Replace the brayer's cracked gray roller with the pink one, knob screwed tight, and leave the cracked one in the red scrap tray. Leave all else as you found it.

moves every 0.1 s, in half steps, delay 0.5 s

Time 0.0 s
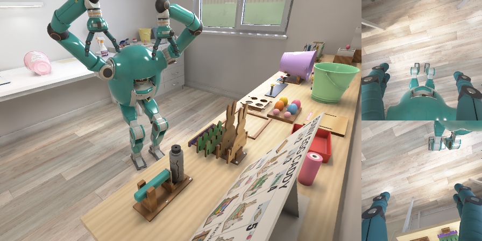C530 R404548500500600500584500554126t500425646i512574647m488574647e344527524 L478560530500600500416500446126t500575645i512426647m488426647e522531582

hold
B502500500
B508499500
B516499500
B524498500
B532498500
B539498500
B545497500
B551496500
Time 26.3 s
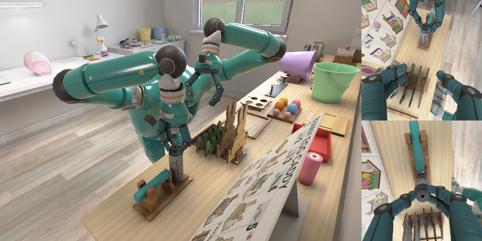C530 R494589361500600501427500569020t500481645i512517647m488519646e425549380 L516571403480587454411503545059t500539645i512463646m488463646e593543459

R500500500502602501500
R499500502500602500500t500499500
R499500502500604500500
R499500502501604498500e499496502
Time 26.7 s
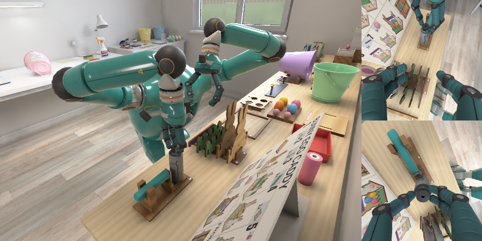C530 R494589361500600500479500598028t500477645i512522647m488523647e424547382 L516571403480587454411503545059t500539645i512463646m488463646e593543459

R500500500500602500500
R500500500502602501500
R501498503500602500500
R499500502500602500500
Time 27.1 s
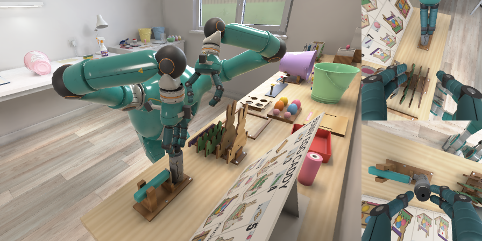C530 R494589361500600500562500579032t500475645i512524647m488524647e424546383 L516571403480587454411503545059t500539645i512463646m488463646e593543459

R500500500501602498500e498496503
R500500500501602498500
R500500500502602501500
R501500503502604501500
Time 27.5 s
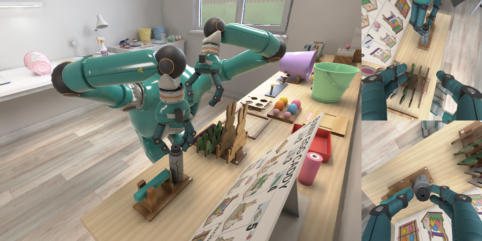C530 R494589362500600500597500522032t500475645i512524647m488524647e424544384 L516571403480587454411503545059t500539645i512463646m488463646e593543459

R502500501500604500500
R502500501500602500500e500494504
R502500501500602500500
R500500500500602500500
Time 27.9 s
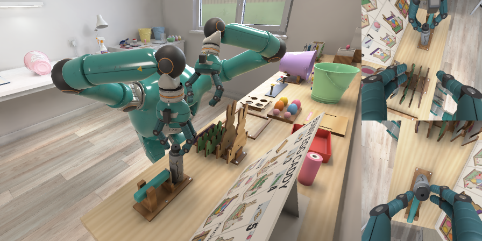C530 R494589362500600500586500448032t500475645i512524647m488524647e424542385 L516571403480587454411503545059t500539645i512463646m488463646e593543459

R500500500500602500500
R501500498501602498500
R503500499501604498500
R503500499500604500500e503492506
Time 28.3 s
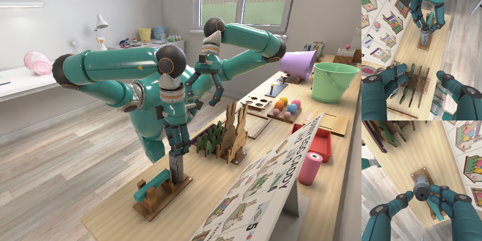C530 R494589362500600500524500403032t500475645i512524647m488524647e424540386 L516571403480587454411503545059t500539645i512463646m488463646e593543459

R500500500502602501500
R498500499502602501500
R501500498500596500500t500504500i500495500m500496500
R502500501500560500500t500505500i500494500m500495500
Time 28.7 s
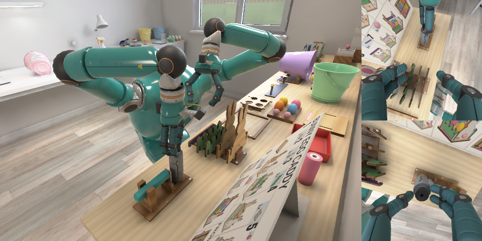C530 R494589362501600500441500419032t500475645i512524647m488524647e425537389 L516571403480587454411503545059t500539645i512463646m488463646e593543459

R500500500500522500500m500495500
Rt500505500i500494500m500495500
Rt500502500i500494500m500495500
R500500500500500500500t500499500i500494500m500499500
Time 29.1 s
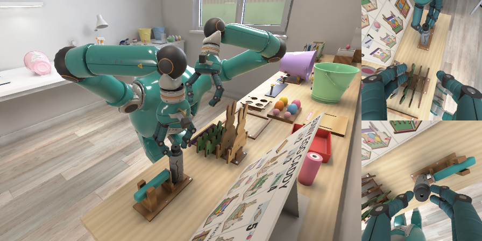C530 R494589362500600500404500474032t500475645i512524647m488524647e426535391 L516571403480587454411503545059t500539645i512463646m488463646e593543459

Rt500504499i500497499m500497499
R500500500500498500500t500510497i500495497m500494498
R500500500500484500500t500511496i500494497m500493498
R499500502500466500500
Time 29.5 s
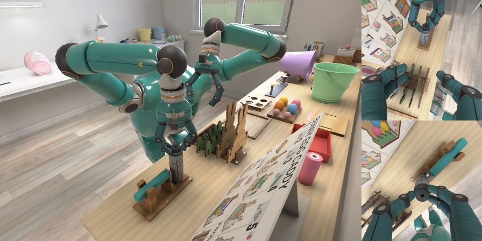C530 R495589362500600500400500492021t500479646i512517648m488518647e426534391 L516571403480587454411503545059t500539645i512463646m488463646e593543459

R499500502500434500500t500510496i500492497m500492497
R499500502500406500500t500510497
R499500502498396499500i500491497
R498500503498394499500
R498498503500392500500t500511496e496518486
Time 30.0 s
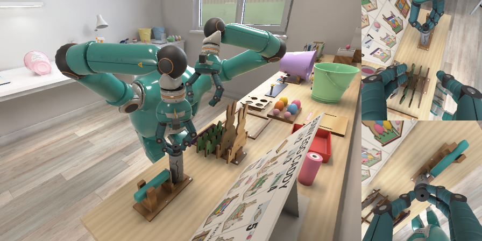C530 R494589362500600500404500473019t500481645i512517647m488517647e426535391 L516571403480587454411503545059t500539645i512463646m488463646e593543459

R499500502499390502500
R497500501498392499500m500492497
R496500500500392500500t500512496i500491497m500491497
R496500500500392500500
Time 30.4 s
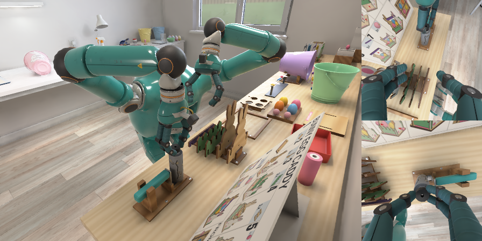C530 R494589362501600500443500418019t500481645i512517647m488517646e424537389 L516571403480587454411503545059t500539645i512463646m488463646e593543459

R498500499500392500500i500490497
R497500498499392502500t500513495
R497500498497392501500m500490497
R498500496500392500500i500489496e497516489
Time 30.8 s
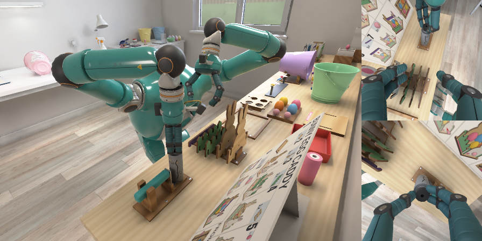C530 R494589363500600500521500402019t500481645i512517647m488517646e423540386 L516571403480587454411503545059t500539645i512463646m488463646e593544459

R496500495500392500500
R497500494500392500500
R499500495499392502500
R499502495499392502500
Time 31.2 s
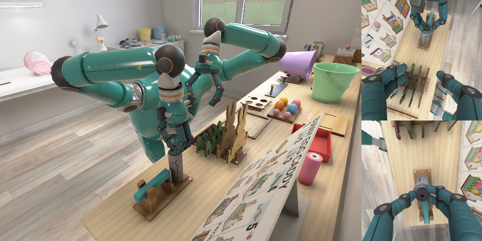C530 R493589363500600500591500457018t500481645i512517647m488517646e423542385 L516571403480587454411503545059t500539645i512463646m488463646e593544459

R499502495500392500500
R499502495500392500500
R500502496497392501500e502512492
R500502496497392501500
